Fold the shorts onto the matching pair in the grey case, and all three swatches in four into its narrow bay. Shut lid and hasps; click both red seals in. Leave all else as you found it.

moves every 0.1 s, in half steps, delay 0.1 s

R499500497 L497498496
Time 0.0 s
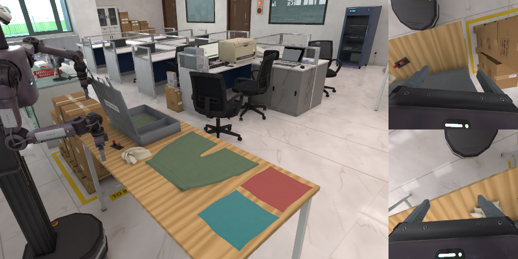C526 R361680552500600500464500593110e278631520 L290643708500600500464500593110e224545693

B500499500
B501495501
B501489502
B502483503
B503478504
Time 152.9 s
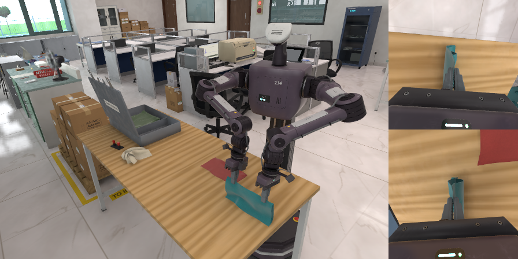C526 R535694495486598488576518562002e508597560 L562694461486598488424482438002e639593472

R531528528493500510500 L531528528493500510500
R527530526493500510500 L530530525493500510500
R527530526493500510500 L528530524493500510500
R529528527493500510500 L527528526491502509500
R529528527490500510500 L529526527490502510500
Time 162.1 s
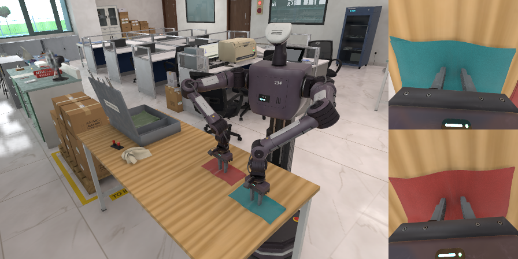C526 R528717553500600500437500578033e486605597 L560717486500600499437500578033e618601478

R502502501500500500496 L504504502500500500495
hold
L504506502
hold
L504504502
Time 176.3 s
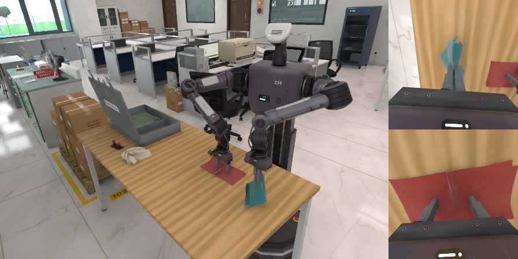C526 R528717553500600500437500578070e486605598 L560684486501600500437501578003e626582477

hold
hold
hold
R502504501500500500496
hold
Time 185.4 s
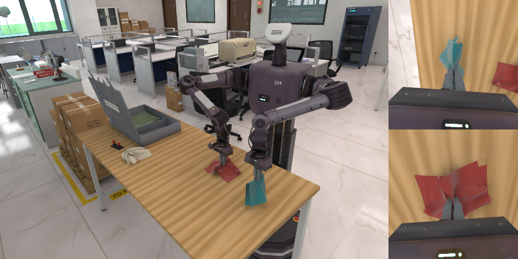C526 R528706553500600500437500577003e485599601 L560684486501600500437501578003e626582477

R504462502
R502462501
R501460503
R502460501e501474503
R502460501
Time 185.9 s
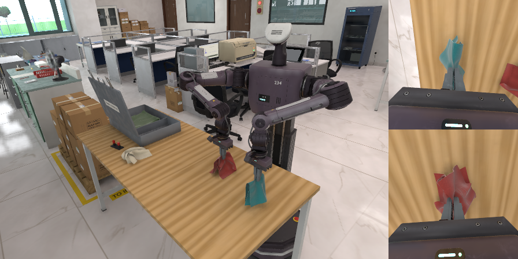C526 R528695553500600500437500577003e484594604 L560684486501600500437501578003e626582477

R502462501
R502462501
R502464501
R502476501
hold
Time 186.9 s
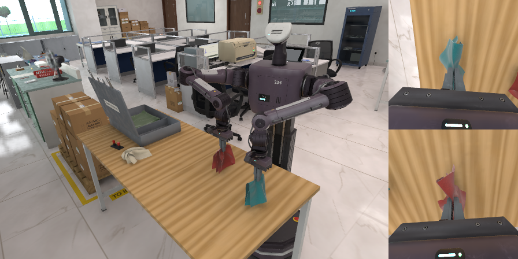C526 R528684553500600500437500577003e485588607 L560684486501600500437501578003e626582477

hold
hold
hold
hold
hold
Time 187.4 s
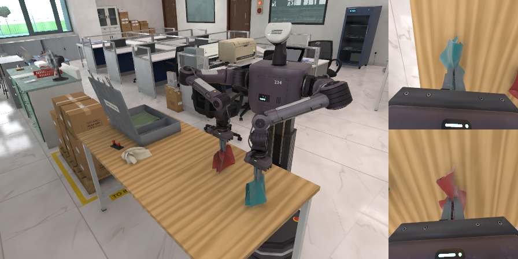C526 R528684553500600500437500577003e485588606 L560684486501600500437501578003e626582477

hold
R504496502 L502496501
R504484502e501486498 L502486501e497490501
R502470501e501470498 L502470501e497474501
R502456501e501458498 L504456502e499460502
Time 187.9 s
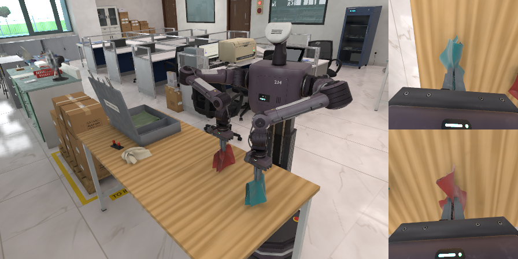C526 R528683554500600500437500577003e485587607 L560683486501600500437501578003e626581477

R502450501e500458500 L504450502e500458500
R502452501e500458500 L502452501e497460501
R502460501e501462498 L502460501e496464500
R502464501e499464497 L502464501e496464500
R502460501e499460497 L502460501e497460501
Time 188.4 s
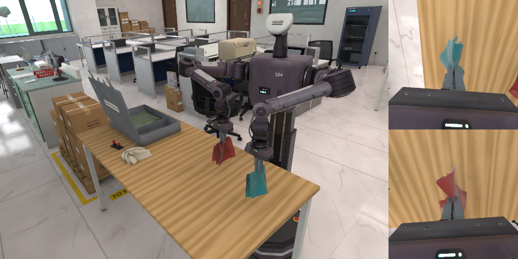C526 R528670554500600500437500577003e485576607 L560670486501600500437501578003e626569477

R502460501e499460497 L502460501e497462501
R504472502e501466494 L504472502e494470499
R504488502 L502488501e494486499
L502498501
hold
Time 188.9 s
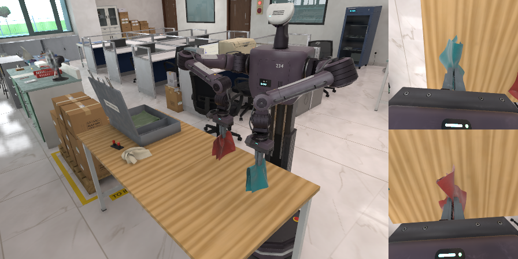C526 R528663554500600500437500577003e485566606 L560663486501600500437501578003e626561477

hold
hold
hold
B500497499
B499493499
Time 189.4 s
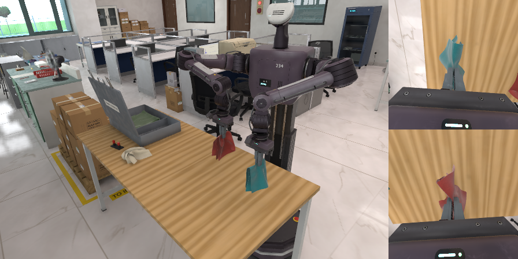C526 R528663554500600500437500577003e485567606 L560663486501600500437501578003e626561477

B497487498
B496482496
B496477495
B495472494
B494468494
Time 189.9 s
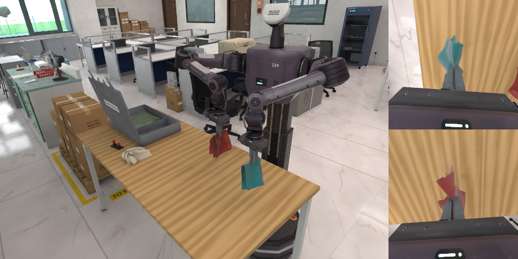C526 R523663560500600500438500578003e480567614 L554663492501600500438500578003e619561483

B493464493
B492459492
B491455491
B490452490
B490449490
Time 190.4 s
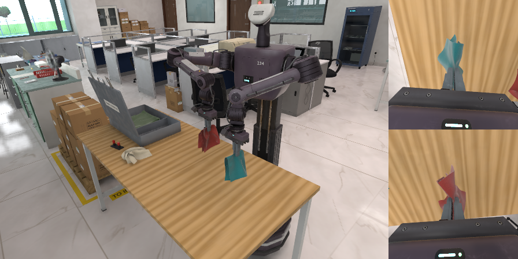C526 R507663579500600500440500580003e466567634 L536663510501600500440500580003e602561499

B490446489
B489443489
B488441488
B488439488
B488438487
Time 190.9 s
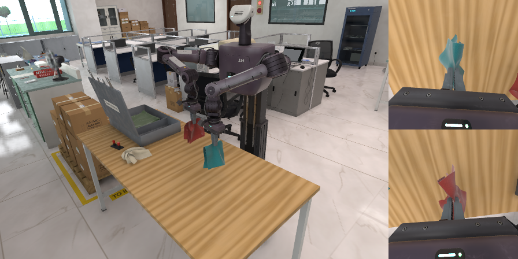C526 R486663607500600500443500582003e448567664 L513663537501600500444500583003e578561523

B487437487
B487436487
B487436488
B487437488
B488437487
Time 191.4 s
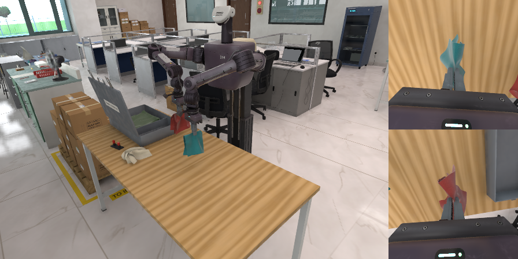C526 R464663641500600500447500585003e428567699 L487663570501600500448501585003e551561552

B488438487
R503498499500502500500 B488440488
B488442489
B489444489
R504498500 B490447489
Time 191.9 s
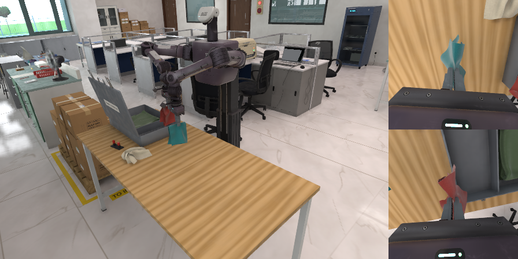C526 R444663675501600500452501588003e411567734 L463663603501600500452501588003e527561582

B490450490
B491453491
B492457491
B492461492
B493465493
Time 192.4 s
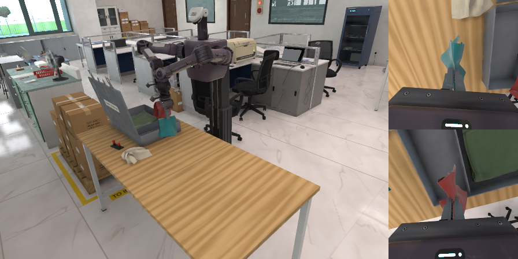C526 R429663702500600500455501590003e398567763 L445663629501600500455501589003e508561606

B494470494
B495475495
B496479496
B497484497
B498489498
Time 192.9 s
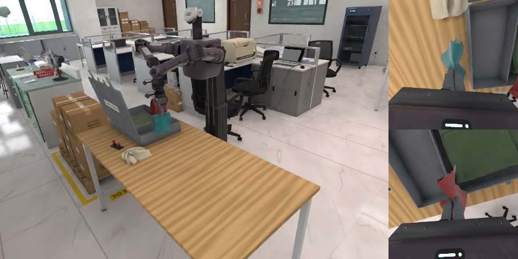C526 R421663719500600500457500590003e391567780 L436663645501600500457501590003e498561621

B499494499
hold
hold
hold
hold
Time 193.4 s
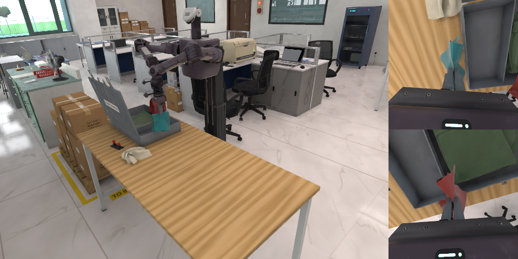C526 R419663721500600500458500591003e390567783 L434663648501600500457501590003e496561623

hold
hold
R502498496500506500500 L504498500500494500500
R502498488497510501500 L509498496501486503500
R501500480497516501500 L514500494501478503500
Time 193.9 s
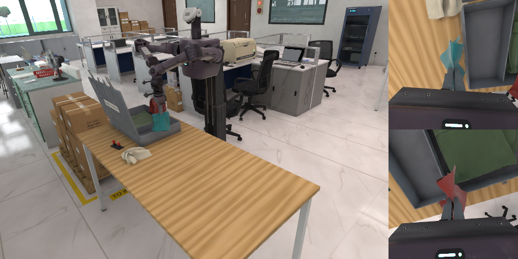C526 R419663721500600500459500591003e390567783 L434663648501600500456501590003e496561623

R501500476496520503500 L514500494501472503500
R501498476495520502500 L514498494500470504500
R501498476495522502500 L514498494500472504500
R501498478495522502500 L514498494501472503500
R501498478495520502500 L514500494501470503500
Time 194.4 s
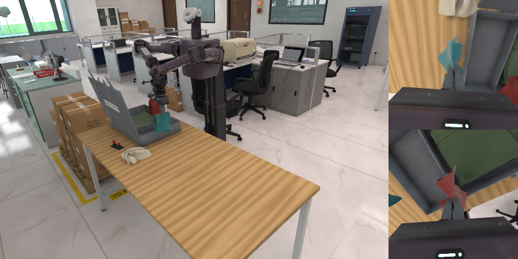C526 R419663715499600496476504597003e390567779 L437663646497600500435498576003e501563620

R499500477496522500500 L514500494501470503500
R499500477496522500500 L514498494501472503500
R501498478495522502500 L516498495500472504500
R501498478495520502500 L514500494500470504500
R501498478496520503500 L516500495501470503500
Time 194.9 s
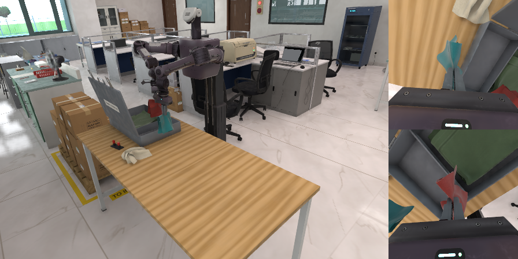C526 R418663708497600492496508600003e389569776 L441663644494600500417495555003e507565617

R499500477497522501500 L514498494501472503500
R499500477496522500500 L514498494501472503500e514500496
R499498477495522502500e500498482 L514498494501470503500
R501498478495520502500e501494480 L514498494500470504500
R501498478495520502500e501500480 L514498494500472504500
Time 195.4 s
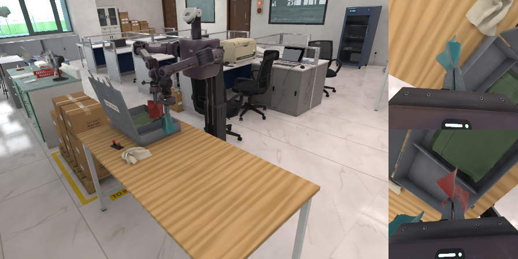C526 R417663701494599489517512598003e389569770 L444663642492600499405493529003e512566615

R501498478495522502500 L514498494501472503500
R498500478496522500500 L514498496501472503500
R498500478496522500500 L514500496501470503500
R499498477495522502500 L514500494499470502500
R500498479496520503500 L514500494499472502500
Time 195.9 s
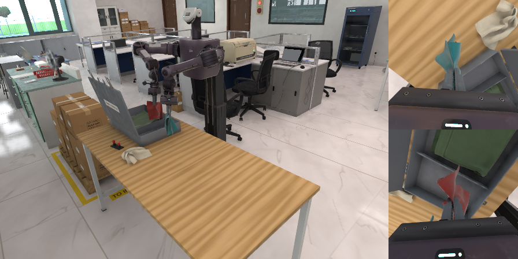C526 R417663695491599486536516592003e390570765 L448663641489599497401489502003e518568613

R500500479496520503500 L514498494501472503500
R500498479495522502500 L514498494500472504500
R498498478495522502500 L514498496500470504500
R498498478496522500500 L514498496501470503500
R500498479496520500500 L514500494501472503500
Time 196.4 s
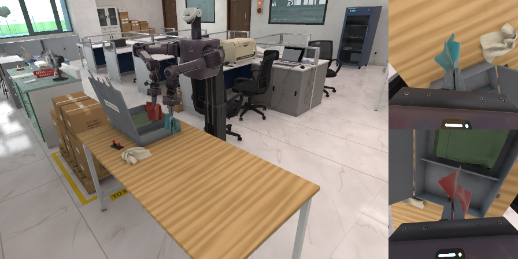C526 R416663688486598485553521582003e391571759 L451663638487599493404486474003e522569612

R498500478495520502500 L516500495501472503500e510500498
R500500479495522502500 L515498497501470503500e507498499
R500498479495522502500 L514498496500470504500e510502498
R500498479496520500500e510490473 L514500496500472504500e510504498
R498498483497518501500e511484472 L512498495499478502500
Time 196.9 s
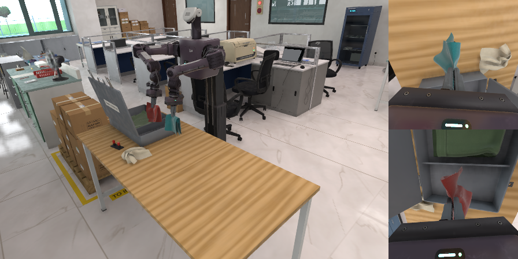C526 R415663682482597483568524569003e392572753 L455663636487599491416484448003e526570612

R499498488497512501500e509486480 L509498496500484500500
R500498496497506501500 L504498500500490500500
hold
hold
hold
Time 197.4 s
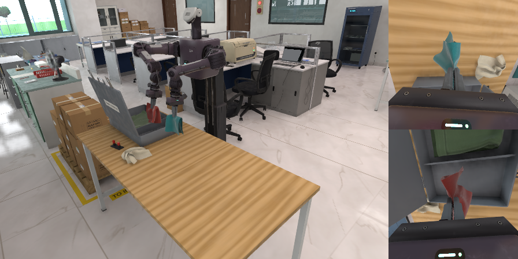C526 R415663678480597483575526561003e394569749 L457663635487599489424483437003e527570612

hold
hold
L501498503
R500498504 L500498504
hold
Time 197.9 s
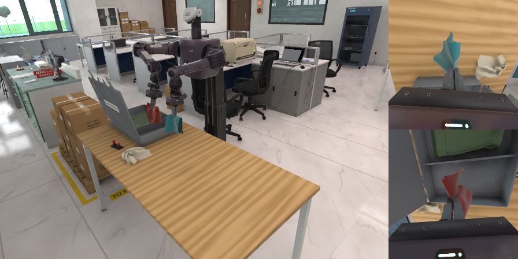C526 R415663679480597483575526561003e394569749 L457663635487599489424483438003e527570612

hold
L503498504
hold
R495502497
R487506491498502504500
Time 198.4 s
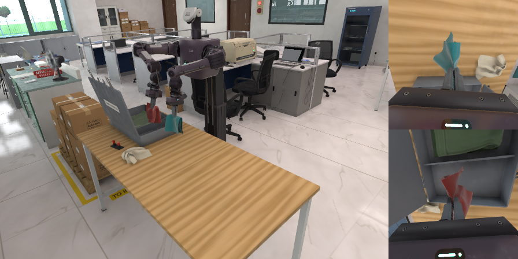C526 R415663679480597483575526561003e394569749 L457663636487599489424483438003e527570612

R477510483495502504500
R470514475494500506500
R467520473494500506500
R467522473494500508500
R470524475494500508500
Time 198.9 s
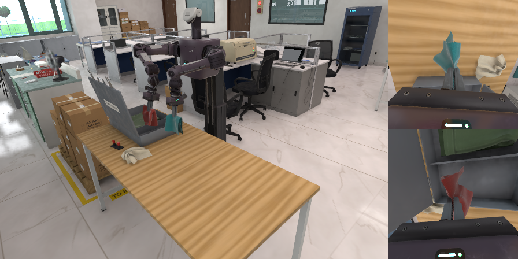C526 R408667673476595481574531560003e394572747 L457663636487599489424483438003e527570612

R474526477494500508500
R475528480494500508500
R477530483494500508500e504514484
R479532484492500507500
R481536485492500507500
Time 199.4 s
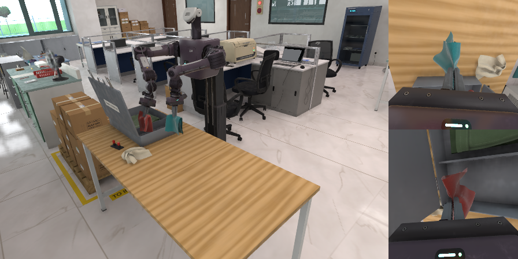C526 R400675666469592476571539558003e395576744 L457663636487599489424483438003e527570612

R482538488494502506500
R484540492494500506500
R496538500494500506500
R512534511
R525528522
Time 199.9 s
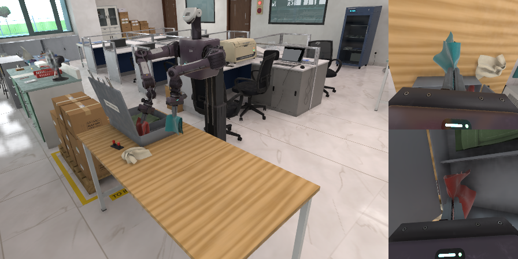C526 R396686663464589471569546556003e397583742 L457663635487599489424483438003e527570612

R532524529
R534518529e499508502
R536514530e501504498
R536512530
R535512532
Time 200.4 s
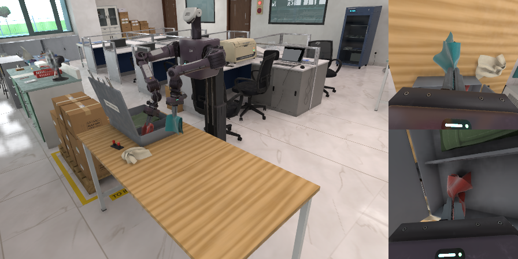C526 R404692669463588470569547555003e397586742 L457663636487599489424483438003e527570612

R535512532
R535512532
R536514530501500498500
R536514530
R534516529e505512496
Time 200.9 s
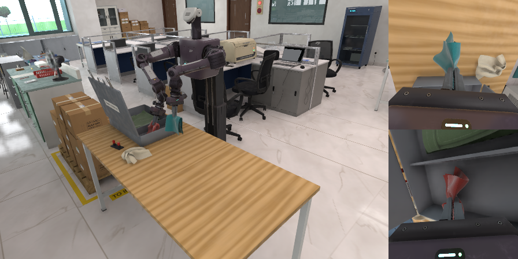C526 R414696677464589471569546556003e397590744 L457663636487599489424483438003e527570612

R533516531
R534516529501500498500
R534516529
R536518530501500498500
R534518529501500498500
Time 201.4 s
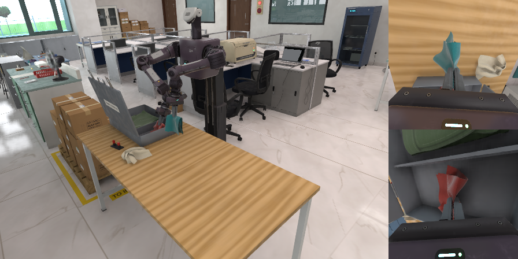C526 R423701685465589472569545556003e398594744 L457663636487599489424483438003e527570612

R534518529502500496500e507514495
R534518529
R531516528503500499500
R525512522
R515508515501500498500
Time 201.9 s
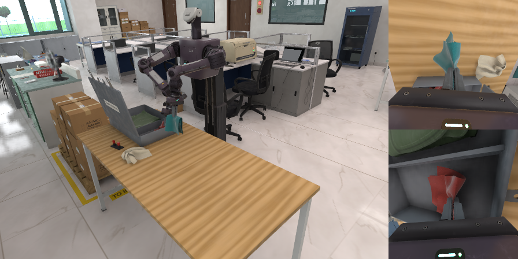C526 R432706692467590473570543557003e400600743 L457663636487599489424483438003e527570612

R507504508
hold
hold
R501496503499500502512
R503492504499500502527
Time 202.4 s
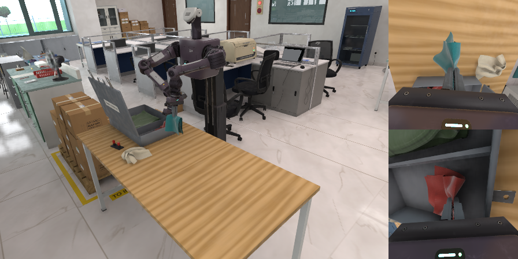C526 R434707694467591474570542557003e400601743 L457663636487599489424483438003e527570612

R504490505
R503490504498500499527
R503488504501500498500
R503486506502500496500
R505476507503500495500
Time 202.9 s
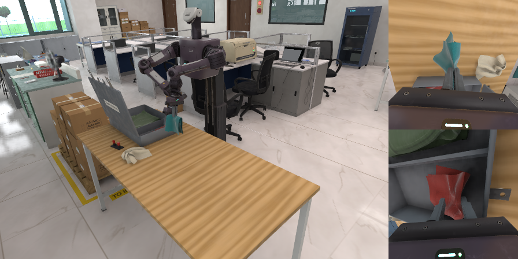C526 R435705695468591474571541558036e400601743 L457663636487599489424483438003e527570612

R509468509506500494506e493480501
R510456510509500491500
R509446509511500488508 L501498503
R499434506514500482500
R486424504517500480510
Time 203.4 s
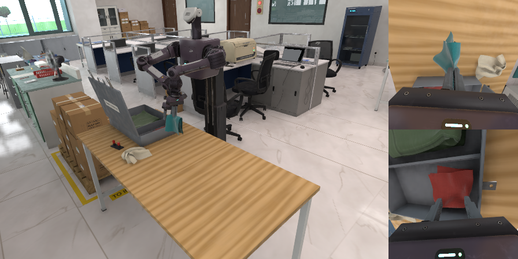C526 R437693696477595481574530560050e397595745 L457663636487599489424483438003e527570612

R470420505517500480500
R458424507517500480510e477432540
R453436507518500478500e483440536
R458450507516500479500e489452528
R475472505509500487500e498468512
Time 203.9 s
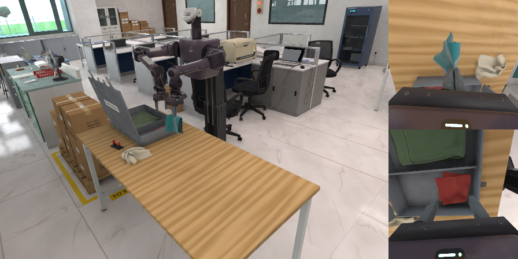C526 R427674697497600497577505563070e391579755 L456663636487599489424483438003e527570612

hold
hold
hold
hold
R491498513 L487498511499500502500
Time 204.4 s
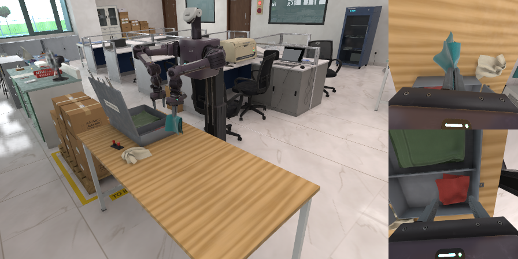C526 R425672698500600500577500563070e391575757 L457663636487599489424483438003e527570612

R479496527 L471498521497500505500
R469492538 L457498529494500506500
R462490546 L447498535494500506500
R461492547 L442498537494500506500
R460492545502502501500 L443498535494500506500
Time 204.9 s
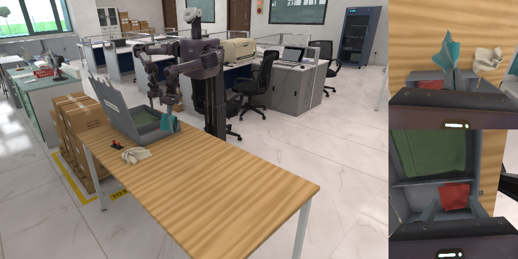C526 R418670706500600500577500563070e389574767 L446663642483597486425477438003e518570613

R461492543 L446498533496500507500
R465492540 L446498530495500509500e440500523
R465492540 L444498529494500508500e438494528
R465494540e505492546 L443498531494500506500e442500528
R466496539e505490541 L443496531496500507500
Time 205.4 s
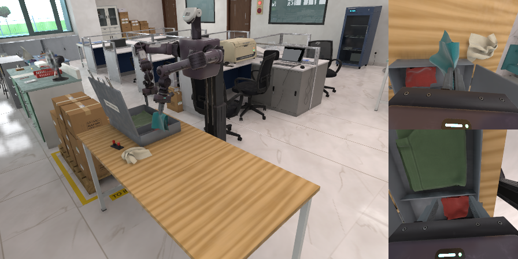C526 R407668717500600500578500563070e389573782 L430663651477595481426470440003e501570619

R465496536499500502500 L444498529495500509500
R465498536 L441500530494500508500
R465498536 L440502532494500506500
R463498535 L437504532494500506500
R464498533 L436506532494500506500
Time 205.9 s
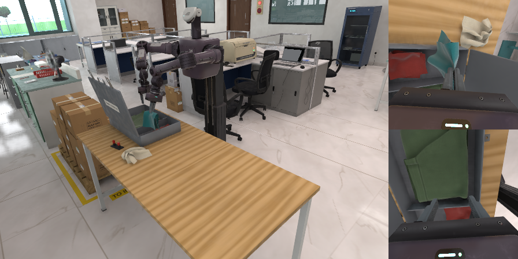C526 R396668728499600500578501563070e392572795 L413663659471593476428462441003e486572628

R468498531 L439508526496500507500
R473498529 L446512517496500507500
R482498522 L458518503494500508500
R487498516 L466526491494502508500
R492498511 L474540481496502507500e487518516
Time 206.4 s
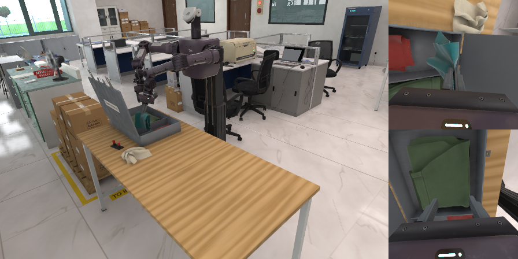C526 R388668735499600500578501563070e395573803 L397668664466590472431455443003e475576640

R495498509e501496498 L476554476496500507500
R499498506 L479558480494500506500
L483556484494500506500
L490548488497500505500
L496534491498500504500
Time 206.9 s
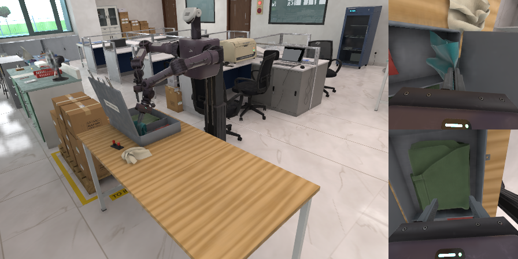C526 R387668737499600500578501563070e396572805 L390683659461586468433450446003e472584644

L500516496
L503504499499500502500
hold
hold
hold
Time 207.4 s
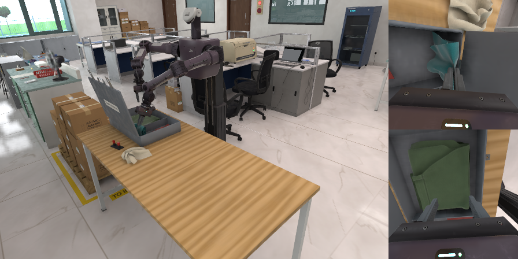C526 R387668737499600500578501563070e396572805 L390686658460586467434448446003e472587645

hold
R504498497 L503496499
L504496497
R505498498
hold
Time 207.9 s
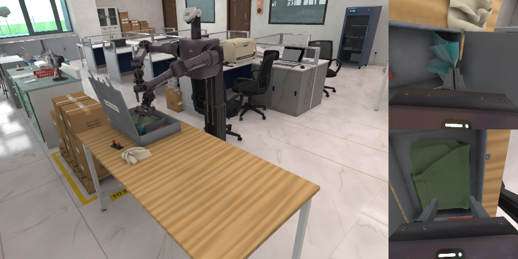C526 R387668737499600500578501563070e396572805 L390686658460586467434448446003e472587645

hold
hold
hold
hold
hold
